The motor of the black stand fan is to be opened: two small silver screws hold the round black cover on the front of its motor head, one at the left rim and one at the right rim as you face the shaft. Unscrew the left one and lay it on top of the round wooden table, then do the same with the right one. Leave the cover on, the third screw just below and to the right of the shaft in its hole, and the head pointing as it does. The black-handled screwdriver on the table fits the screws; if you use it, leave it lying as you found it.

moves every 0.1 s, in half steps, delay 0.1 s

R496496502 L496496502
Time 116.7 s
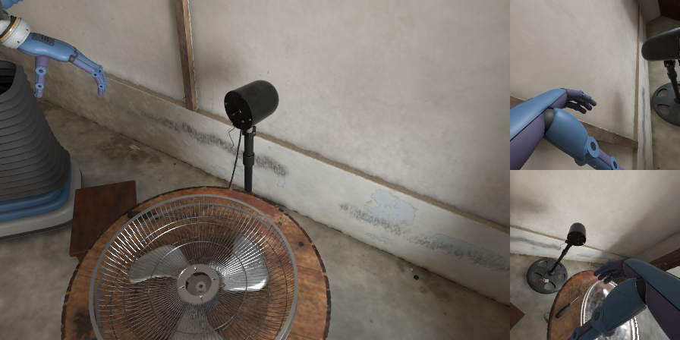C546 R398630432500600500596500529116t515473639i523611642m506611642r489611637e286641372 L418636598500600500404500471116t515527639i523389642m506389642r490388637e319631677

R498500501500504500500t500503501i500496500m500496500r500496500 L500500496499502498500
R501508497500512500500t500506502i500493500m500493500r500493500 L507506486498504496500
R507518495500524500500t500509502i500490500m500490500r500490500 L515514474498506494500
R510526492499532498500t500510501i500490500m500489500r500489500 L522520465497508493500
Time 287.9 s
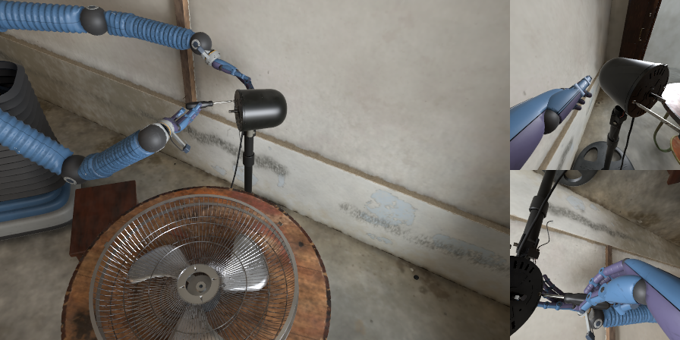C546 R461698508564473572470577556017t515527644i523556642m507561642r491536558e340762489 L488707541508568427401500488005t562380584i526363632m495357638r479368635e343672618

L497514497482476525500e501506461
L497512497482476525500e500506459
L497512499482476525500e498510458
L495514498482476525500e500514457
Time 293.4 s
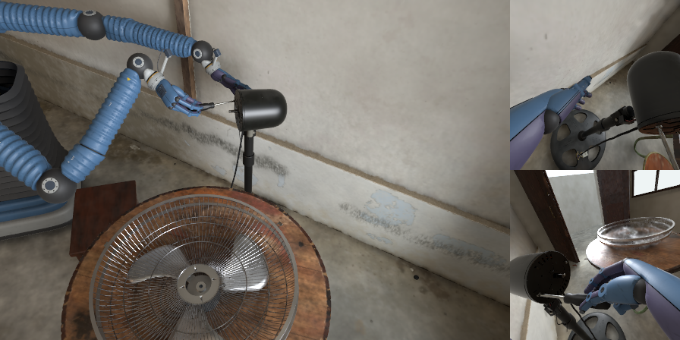C546 R462697510579559518521502402017t515527644i523556642m507561642r491536558e352726439 L490714538515549414420455460005t562380584i526363632m495357638r479368635e343673610

R499500507464500487500
R499500507462500487500
R500498506462500487500
R500500506462500487500
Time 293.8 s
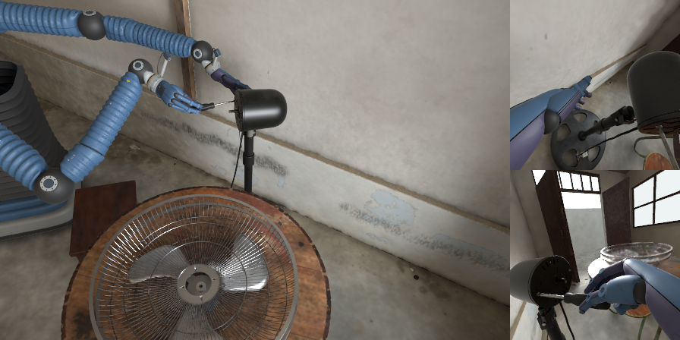C546 R462698510584554503520474406017t515527644i523556642m507561642r491536558e352723436 L490714538515549414420455460005t562380584i526363632m495357638r479368635e343673610

R500500506462500487500
R500500506462500487500
R500500506462500487500
R500502504462500487500
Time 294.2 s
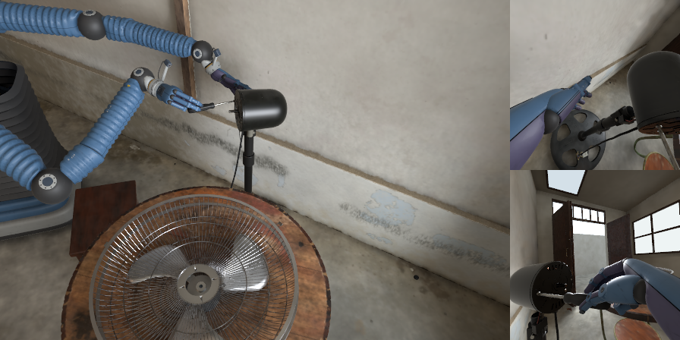C546 R461698510588545489517447417017t515527644i523556642m507561642r491536558e352721434 L490714538515549414420455460005t562380584i526363632m495357638r479368635e343673610

R501502502462498487500
R501502502462498487500
R502502504464500487500
R502502504464500487500
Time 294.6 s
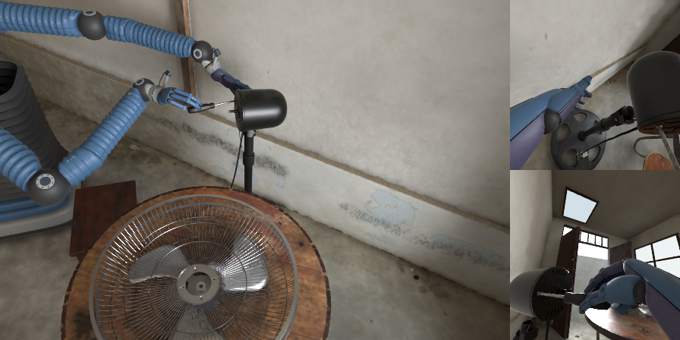C546 R461698510592533479512425435017t515527644i523556642m507561642r491536558e351719431 L490714538515549414420455460005t562380584i526363632m495357638r479368635e343673610

R502502504462500487500
R501502502462500487500
R501502502462500487500
R503500501463500489500
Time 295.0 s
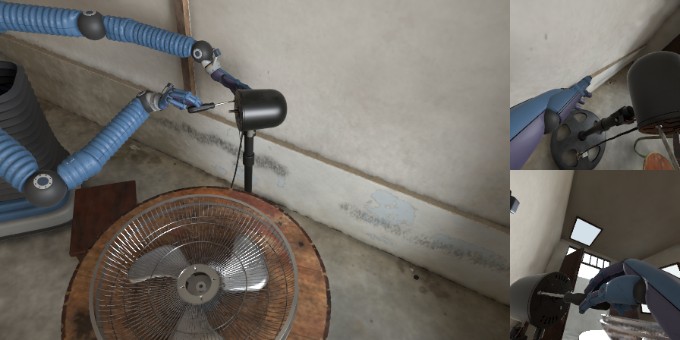C546 R461699511594517472504410457017t515527644i523556642m507561642r491536558e350717428 L490714538515549414420455460005t562380584i526363632m495357638r479368635e343673610

R504498498463498489500
R504500498462498487500
R503502501462500487500
R502502499462500487500
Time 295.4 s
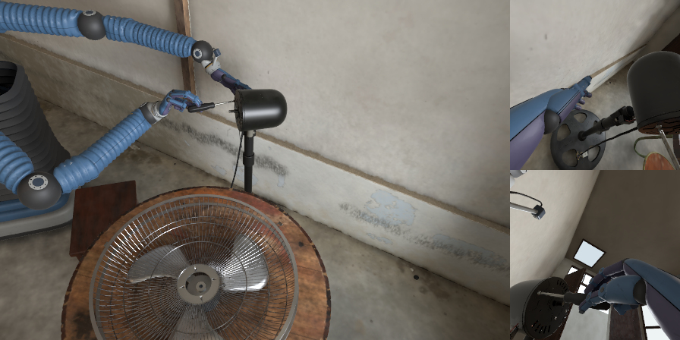C546 R461699510595501470496401484017t515527644i523556642m507561642r491536558e348715424 L489714538515549414420455460005t562380584i526363632m495357638r479368635e343673610

R503500497462498487500
R504500498462498487500
R502500499462500487500
R502500499462500487500
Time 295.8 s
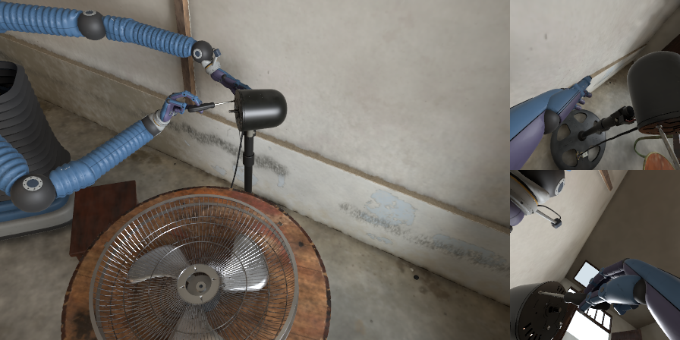C546 R462699510595485473488401511017t516527645i523556642m507561642r491536558e347712419 L490714538515549414420455460005t562380584i526363632m495357638r479368635e343673610

R505498496462498487500
R504498494462498487500
R503500497462500487500
R504498498462500487500
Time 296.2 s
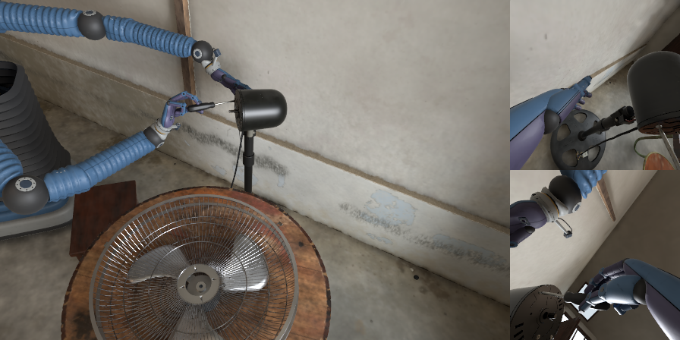C546 R462699510593470480479410537017t516527645i523556642m507561642r491536558e344708415 L490714538515549414420455460005t562380584i526363632m495357638r479368635e343673610

R504496498462500487500
R505496496462498487500
R504496494463498489500t502527497i499491496m499483492
R504494494463500489500
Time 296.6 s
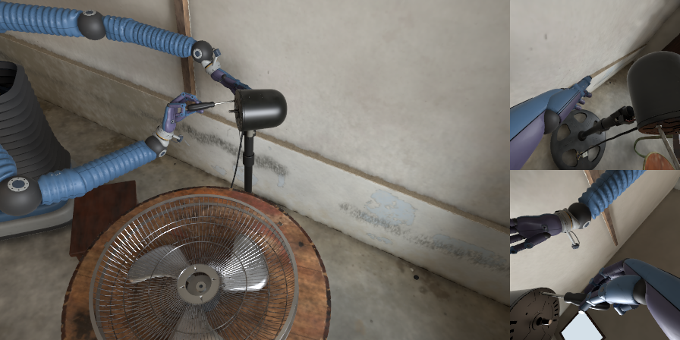C546 R462700510590457490471426560017t516527645i523556642m507561642r491536558e343704411 L490714538515549414420455460005t562380584i526363632m495357638r479368635e343673610

R502494499465500488500
R503496497477498492500
hold
R501492502498500501500
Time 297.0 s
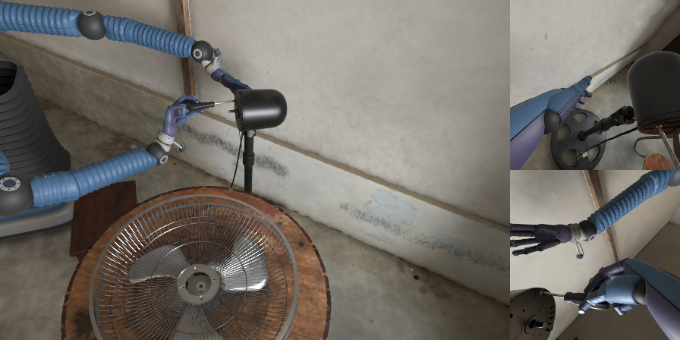C546 R462700509586449501466444575016t516527644i524556642m507561642r491536558e341700407 L490714538515549414420455460005t562380584i526363632m495357638r479368635e343673610

hold
hold
R488494498
R479492496501500502500t501526498
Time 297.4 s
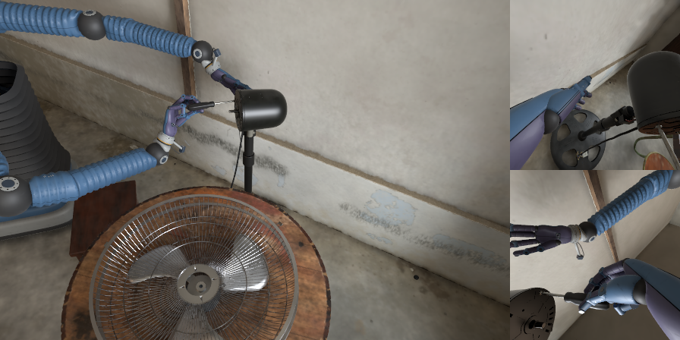C546 R462699509586450502466444576016t516527644i524556642m507561642r491536558e341700407 L490714538515549414420455460005t562380584i526363632m495357638r479368635e343673610

R480474504502506514500
R489452511503510529500
R494444518506512534500
R496446517504512535500
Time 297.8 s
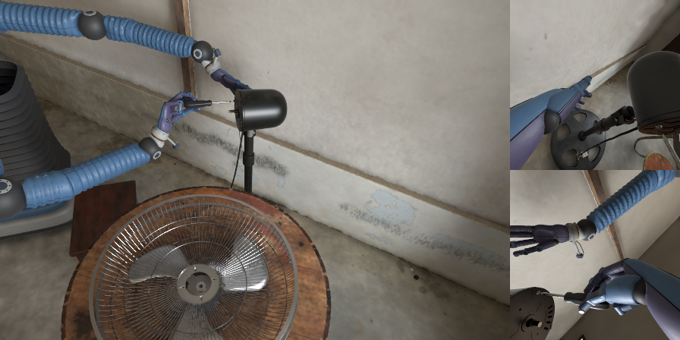C546 R459696510591459498475440576016t516527645i524556642m507561642r491536558e337698403 L490714538515549414420455460005t562380584i526363632m495357638r479368635e343673611

R501450517504512535500e503476497
R504448516504512535500
R509444516504512537500 L492494501
R510446513504510537500
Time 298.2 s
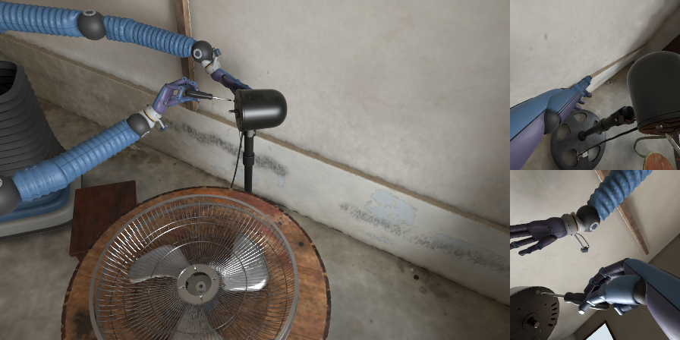C546 R460687512598484488499434575016t516527645i524556642m507561642r491536558e337692401 L490714538515549414420455460005t562380584i526363632m495357638r479368635e343673610

R514448514504510537500
R517450515504512535500
R519452516504512535500e532456526
R524454512504512537500e534450529
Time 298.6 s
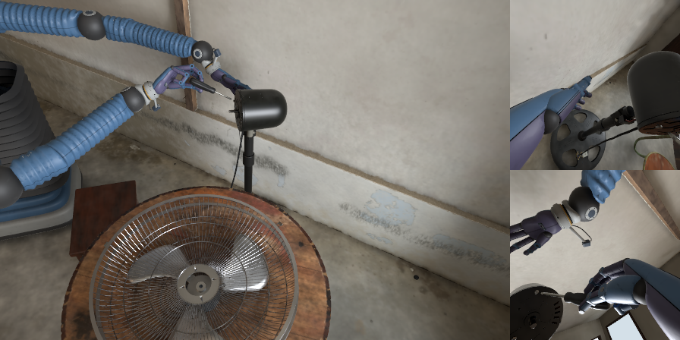C546 R464678515597511480522435572016t516527645i524556642m507561642r491536558e341685404 L490714538515549414420455460005t562380584i526363632m495357638r479368635e343673610

R525454509504512537500
R528456510504512537500
R531460507504512537500
R532462510504512537500
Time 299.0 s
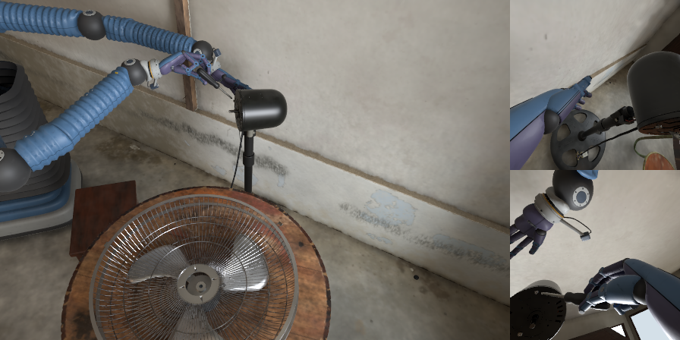C546 R469671516589536472545442567016t516527645i524556642m507561642r491536558e348674410 L490714538515549414420455460005t562380584i526363632m495357638r479368635e343673610

R535464507504512537500
R534468508503512533500
R519478505502508521500
hold
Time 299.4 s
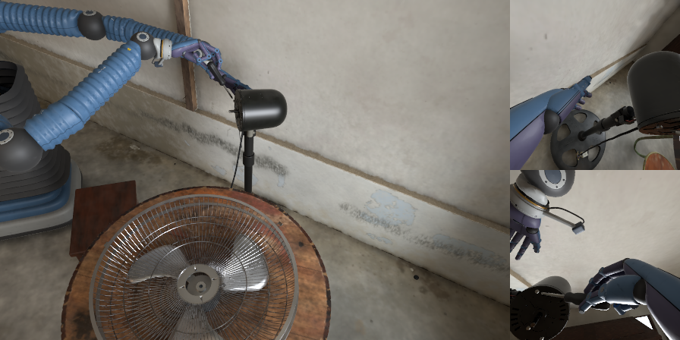C546 R477666517573559466565455561016t516527645i524556642m507561642r491536558e355665420 L490715538515549414420455460005t562380584i526363632m495357638r479368635e343673610

hold
R496494500
hold
hold
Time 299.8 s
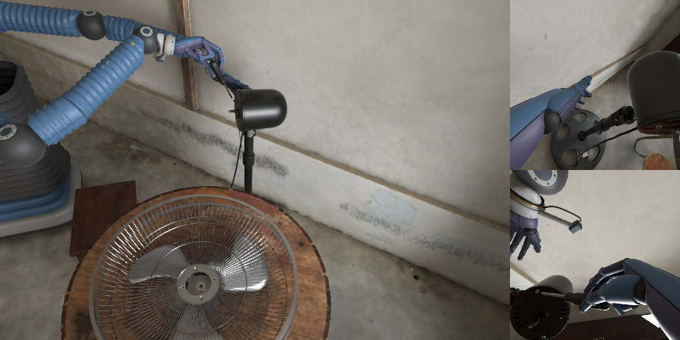C546 R477665517571562465567456560016t516527645i524556642m507561642r491536558e356664421 L490715538515549414420455460005t562380584i526363632m495357638r479368635e343673610

hold
R498496501
hold
hold
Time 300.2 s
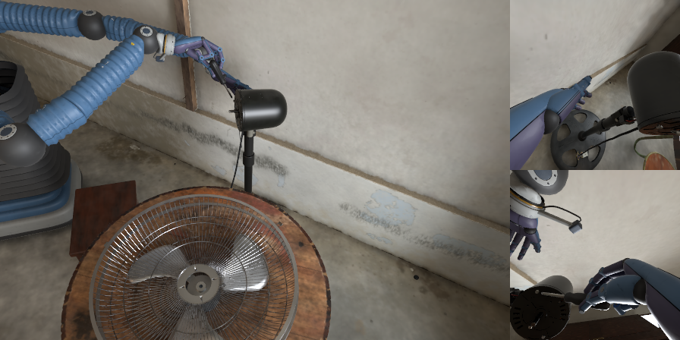C546 R477665517571562465567456560016t516527645i524556642m507561642r491536558e356664421 L490715538515549414420455460005t562380584i526363632m495357638r479368635e343673610

R496496502
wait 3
R503498503t500526497e505500507
R507502506e506500508
R508502508
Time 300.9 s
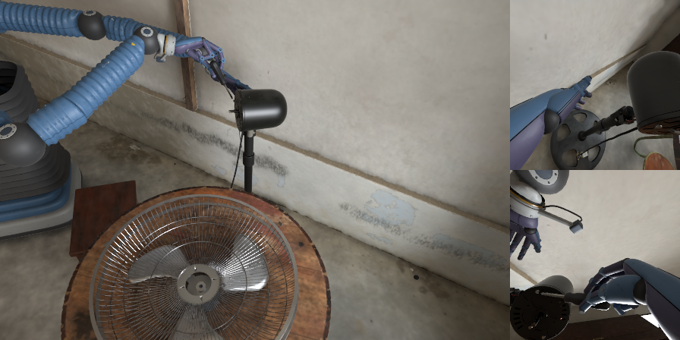C546 R478666517571562465567456560017t515527644i524555642m507561642r491536558e356664421 L490715538515549414420455460005t562380584i526363632m495357638r479368635e343673610

R505498507
hold
hold
hold
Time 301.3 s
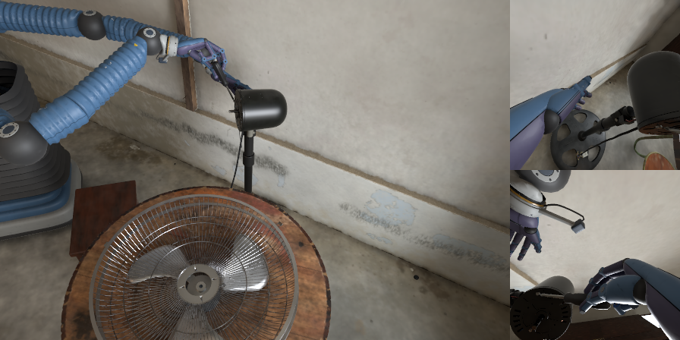C546 R479667518571562465567456560017t514527644i524555642m507561642r491536558e357664422 L490715538515549414420455460005t562380584i526363632m495357638r479368635e343673610

hold
hold
hold
R497494503
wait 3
R497492503t502526498i498492497
R497488503
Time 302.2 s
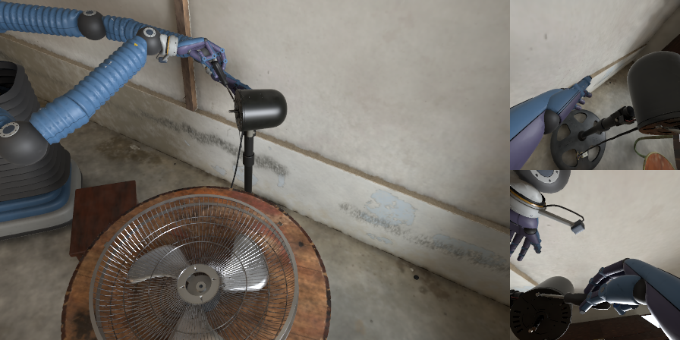C546 R479667518571562465567456560017t514527644i524555642m507561642r491536558e357664422 L490715538515549414420455460005t562380584i526363632m495357638r479368635e343673610

R500490504
R504494505
hold
hold
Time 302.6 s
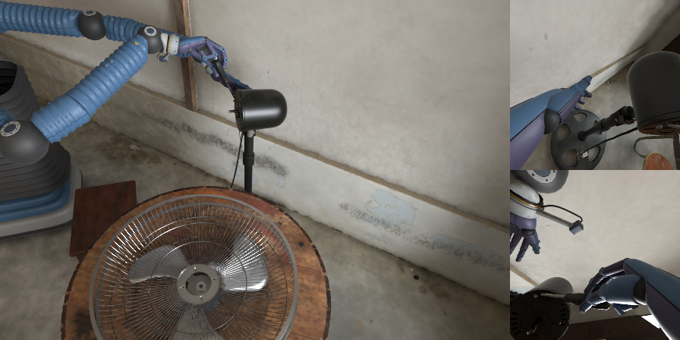C546 R480666519571562465567456560016t515527644i524556642m507561642r491536558e358663423 L490715538515549414420455460005t562380584i526363632m495357638r479368635e343673610

hold
R500494500
R503496501
R501498502
R498500501
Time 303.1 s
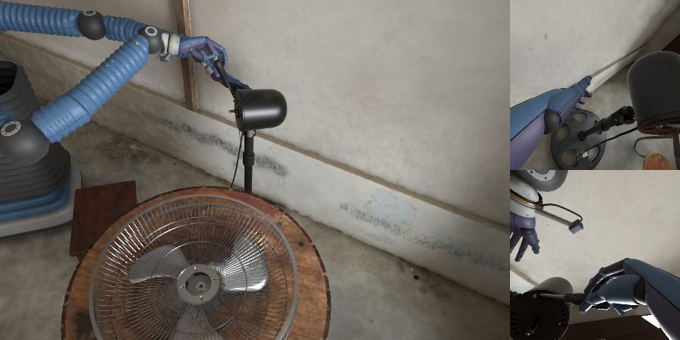C546 R481666519571562465567456560017t514527644i524556642m507561642r491536558e358664424 L490714538515549414420455460005t562380584i526363632m495357638r479368635e343673610

R498498501
hold
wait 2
R497494499t503526498
hold
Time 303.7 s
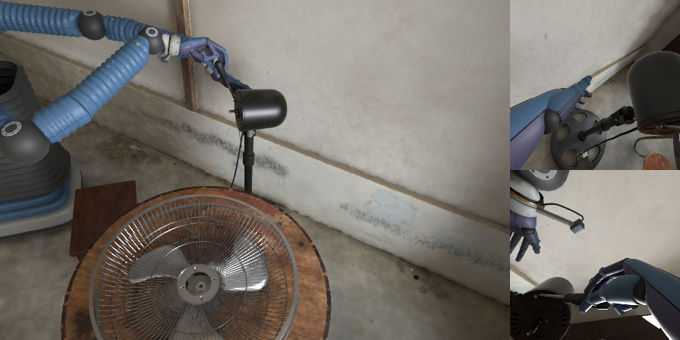C546 R481667519571562465567457560017t514527644i523555642m507561643r491536558e358664424 L490715538515549414420455460005t562380584i526363632m495357638r479368635e343673610

R499496498
hold
hold
hold
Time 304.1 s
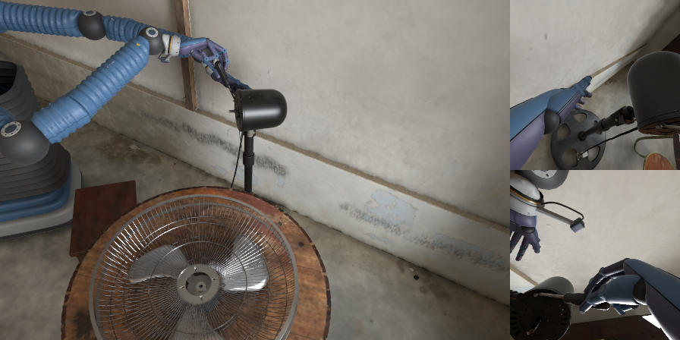C546 R481667518571562465567457560017t515527645i524555642m507561643r491536558e358664423 L490715538515549414420455460005t562380584i526363632m495357638r479368635e343673610

hold
hold
R498496501
hold
R498498501
R498498501
R498498501
hold
Rt504526498
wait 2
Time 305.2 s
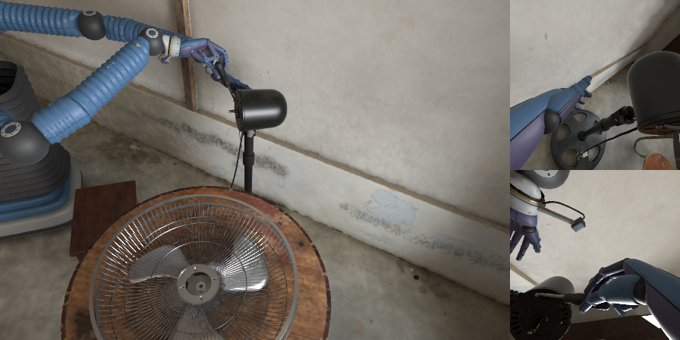C546 R481667518571562465567457560017t515527645i524555642m507561642r491536558e358664423 L490715538515549414420455460005t562380584i526363632m495357638r479368635e343673610

hold
R499498503
hold
hold
R500500500
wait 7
R499502503
hold
hold
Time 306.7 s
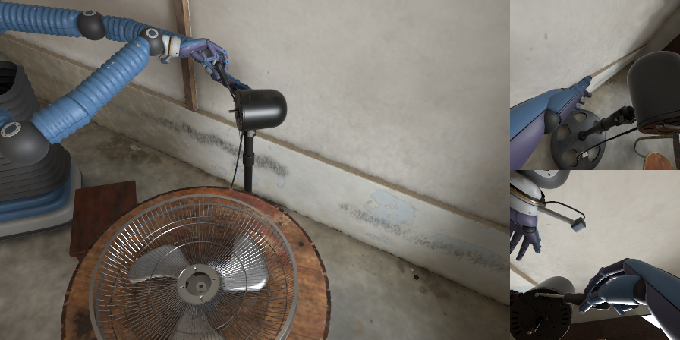C546 R481667518571562465567456560017t514527645i523555642m507561642r491536558e358664423 L490714538515549414420455460005t562380584i526363632m495357638r479368635e343673610

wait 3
Rt505526498i498493498
hold
hold
R507498501498500505500
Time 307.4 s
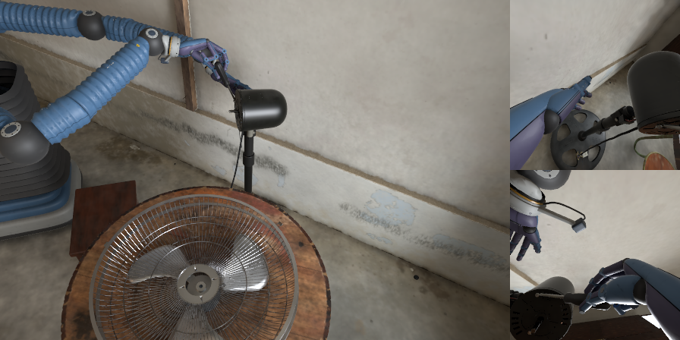C546 R481668518571562465567456560017t515527645i523556642m507561642r491536558e358664423 L489714538515549414420455460005t562380584i526363632m495357638r479368635e343673610

R517494504496500512500
R519494505497500514500
R517494504497500514500
R518494506495500515500
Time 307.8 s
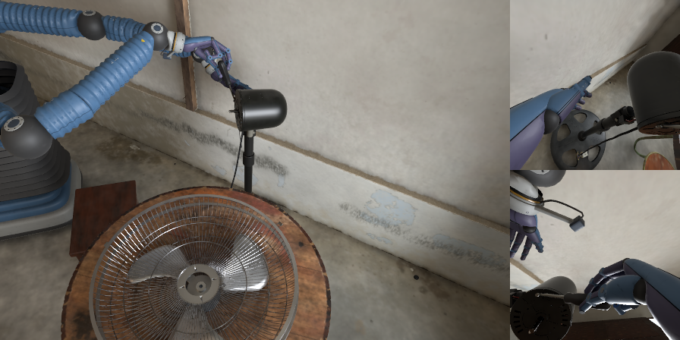C546 R483667519566566464570463561017t515527645i523556642m507561642r491536558e360662426 L490714538515549414420455460005t562380584i526363632m495357638r479368635e343673610

R520494507495500515500
R519494505497500514500e518484534
R517494504497500514500e514484529
hold
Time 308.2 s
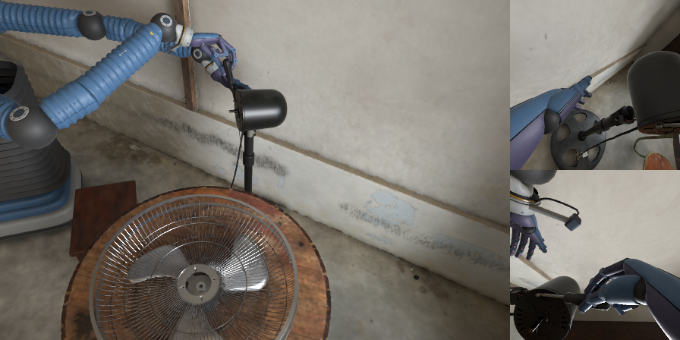C546 R487666520558572462574473561017t515527645i523556642m507561642r491536558e362658432 L489715538515549414420455460005t562380584i526363632m495357638r479368635e343673610

hold
hold
hold
R501500502
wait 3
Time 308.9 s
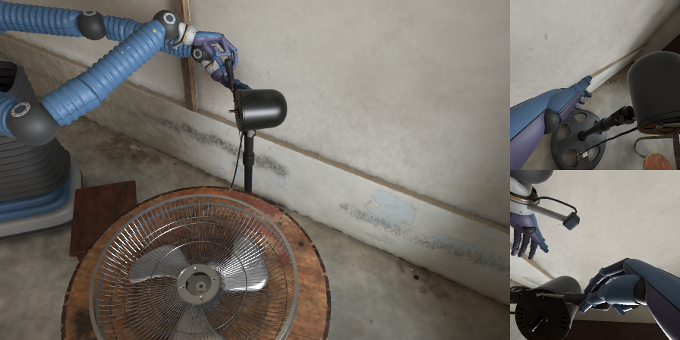C546 R487665520556574462575475562017t515527645i523556642m507561642r491536558e363656434 L490714538515549414420455460005t562380584i526363632m495357638r479368635e343673610

R508498503498502505500
R514498503498502510500
R513498505498500510500
R512498504498500510500
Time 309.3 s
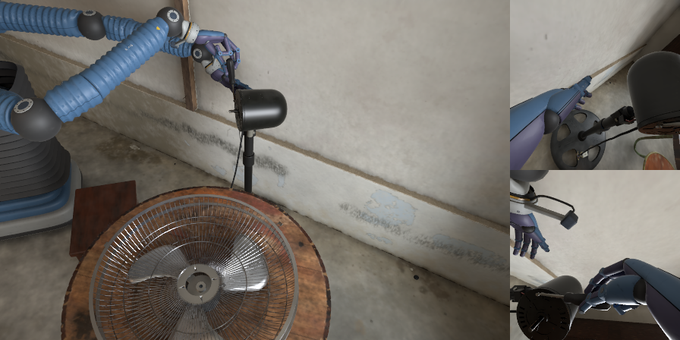C546 R489665520552576461576479561017t515526645i523555642m507561642r491536558e364655436 L490714538515549414420455460005t562380584i526363632m495357638r479368635e343673610

R518500506496500512500
R518500506496500512500
R515500505498500510500
R514502503498500510500
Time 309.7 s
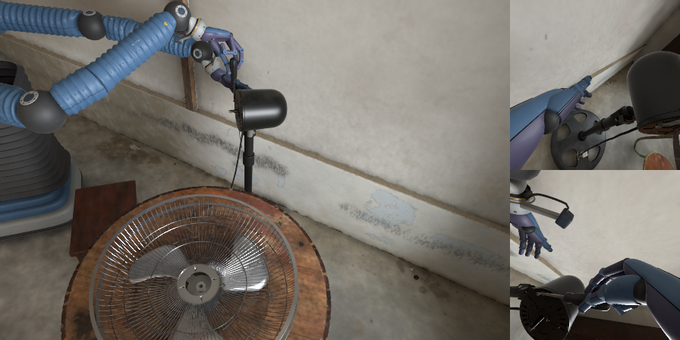C546 R491665521545579459578488562017t516525645i523555642m507560642r491536558e367653442 L489714538515549414420455460005t562380584i526363632m495357638r479368635e343673610

Rt503528497i499495498m499485493
hold
hold
hold
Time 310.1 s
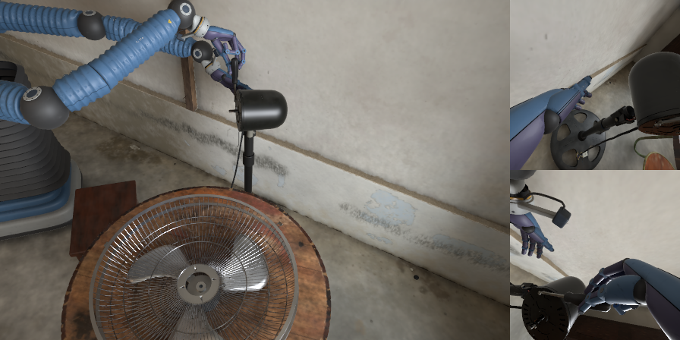C546 R493665521542581458578491561017t516525645i523555642m506559642r491536558e368652445 L489714538515549414420455460005t562380584i526363632m495357638r479368635e343673610

hold
hold
hold
R503502501
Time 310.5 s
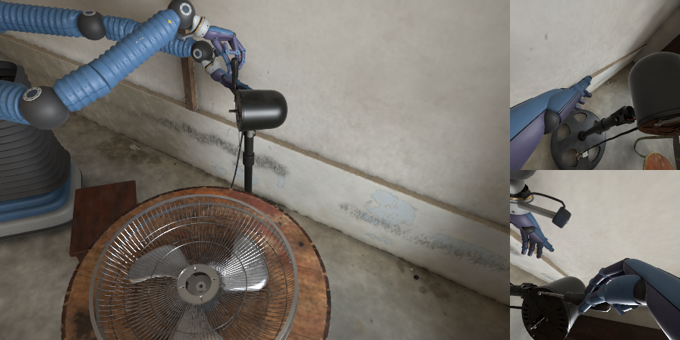C546 R493665521542580458578491562017t516525645i523555642m506559642r491536558e368652445 L489714538515549414420455460005t562380584i526363632m495357638r479368635e343673610

Rt501528497m499486493
hold
hold
hold
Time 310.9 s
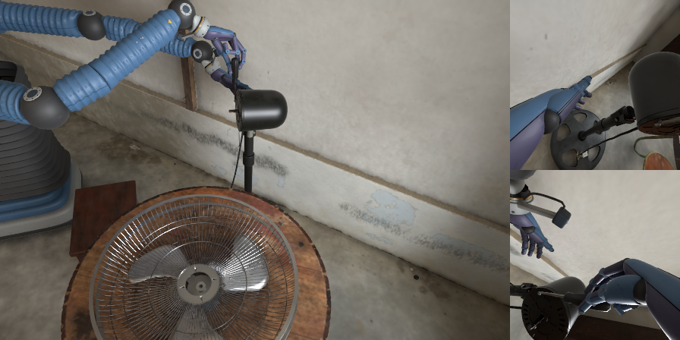C546 R493665521542581458578491562017t516525644i523555642m505559642r491536558e368652445 L489714538515549414420455460005t562380584i526363632m495357638r479368635e343673610

R497502499500500496500
R494502500500500494500
R494500500500498494500
R494500502500498494500t500527497
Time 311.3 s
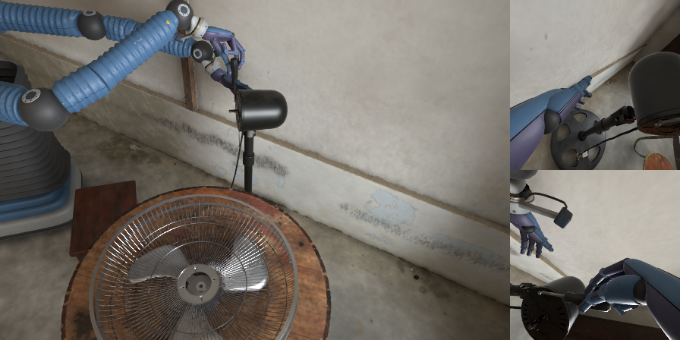C546 R492665521544579458578489561017t516526644i523555642m505560642r491536558e367653444 L489714538515549414420455460005t562380584i526363632m495357638r479368635e343673610

R496500500502500495500
R497498499501500497500
hold
hold
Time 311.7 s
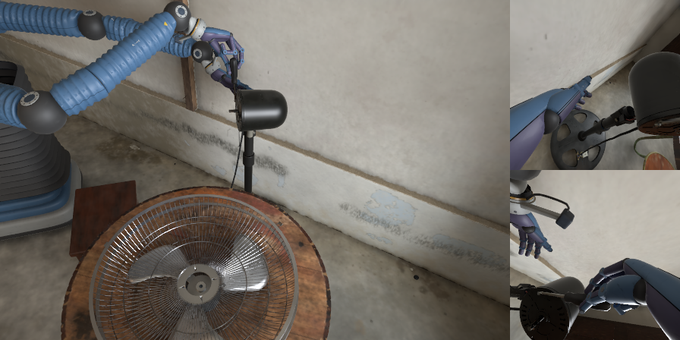C546 R491665521546579459578487562016t515527644i523556642m505561643r491536558e367653442 L490714538515549414420455460005t562380584i526363632m495357638r479368635e343673610

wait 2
R498498501
hold
R496498502
hold
Rt499526498i499493498m501484492
hold
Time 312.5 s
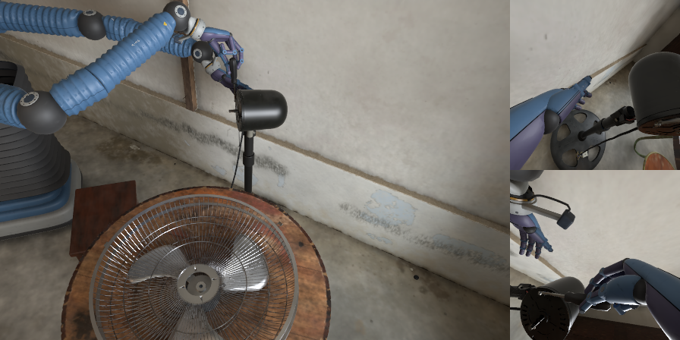C546 R491665521546579459578487562016t515527644i523556642m505561643r491536558e367653441 L490714538515549414420455460005t562380584i526363632m495357638r479368635e343673610

hold
hold
hold
R497498499
hold
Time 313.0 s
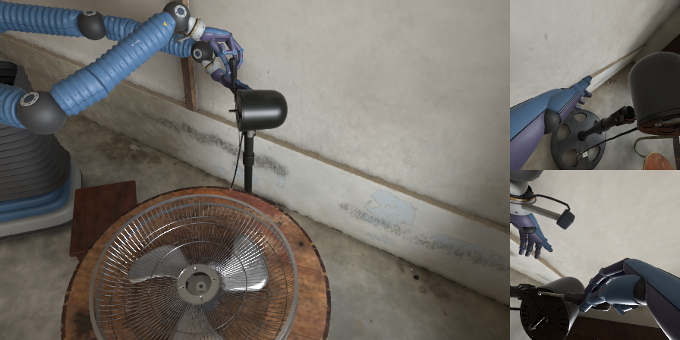C546 R491665521546579459578486562017t515526645i523555642m507561642r491536558e367653441 L490714538515549414420455460005t562380584i526363632m495357638r479368635e343673610

hold
R496496502
hold
hold
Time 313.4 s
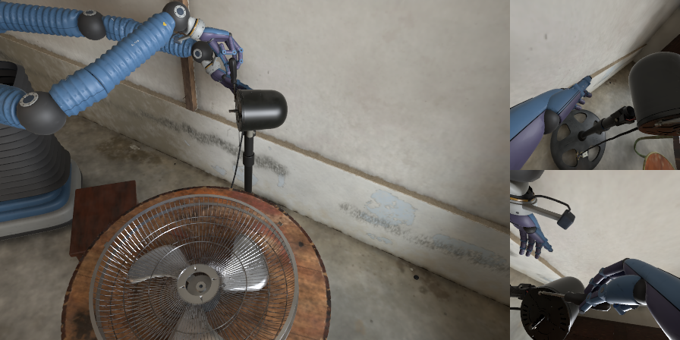C546 R490665521546579459577486562017t515526645i523556642m507561642r491536558e366653441 L490715538515549414420455460005t562380584i526363632m495357638r479368635e343673610

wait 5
R496496500
hold
hold
hold
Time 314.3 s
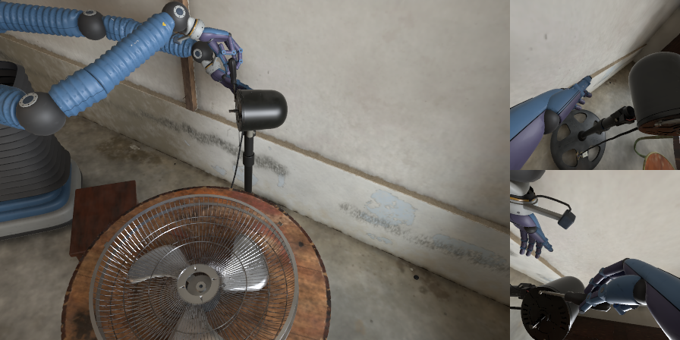C546 R490665521547578459577486562017t515527645i523556642m507561642r491536558e366654440 L490714538515549414420455460005t562380584i526363632m495357638r479368635e343673610

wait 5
R498498501
hold
hold
hold
hold
R496498502
hold
hold
R497498499
hold
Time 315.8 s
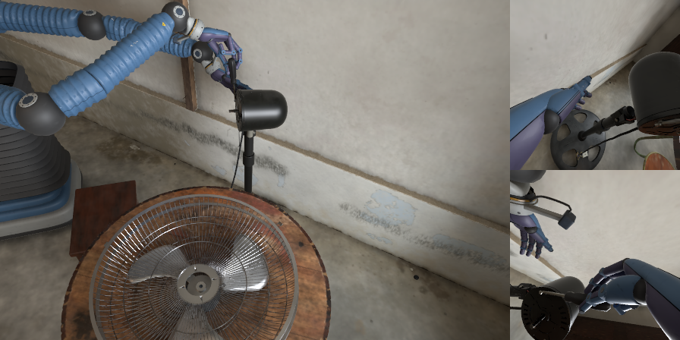C546 R490665521547578459577486562017t515527645i523556642m507561642r491536558e366654440 L490715538515549414420455460005t562380584i526363632m495357638r479368635e343673610

hold
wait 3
R499496503
R501494502
R501490502
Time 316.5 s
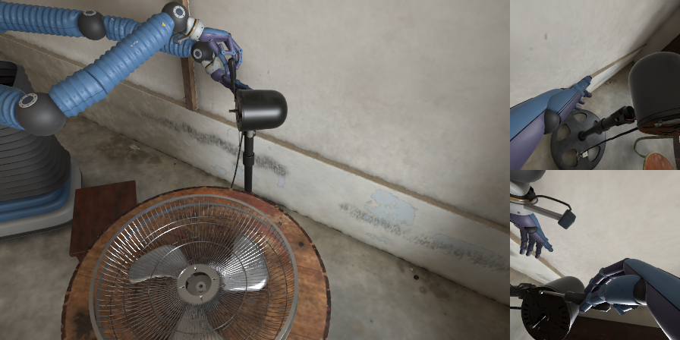C546 R490665521547578459577486562017t515527645i523556642m507561642r491536558e366654440 L490715538515549414420455460005t562380584i526363632m495357638r479368635e343673610

R499486503
hold
R496488502
hold
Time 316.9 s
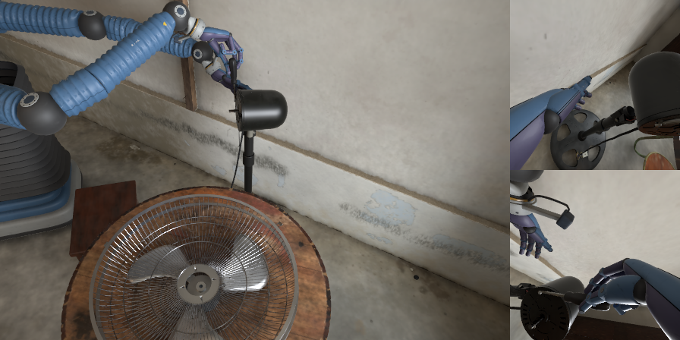C546 R491665521546579459578487562017t515527645i523556642m507561643r491536558e366653441 L490715538515549414420455460005t562380584i526363632m495357638r479368635e343673610

R496488502
hold
hold
hold
